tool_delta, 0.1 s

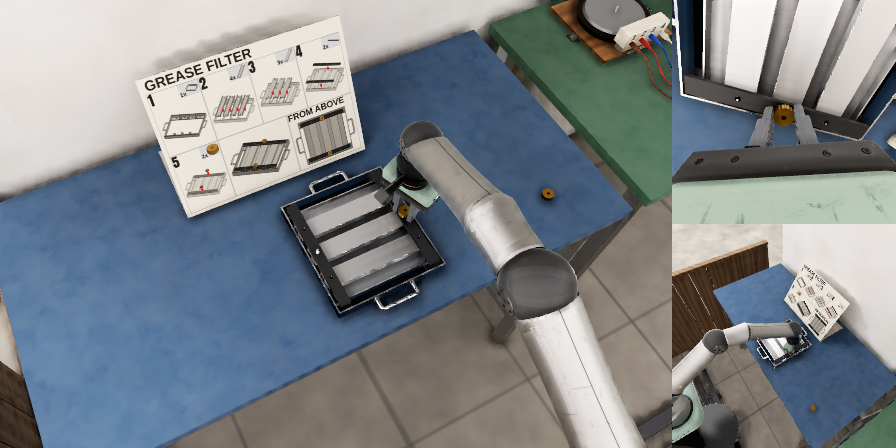R 176 1065 662, 0 100 0, -76 0 65, 25. Base. Camera 1113, 3 86 51, 100 -3 0

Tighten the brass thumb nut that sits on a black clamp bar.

R499500501500500556475 B500500500
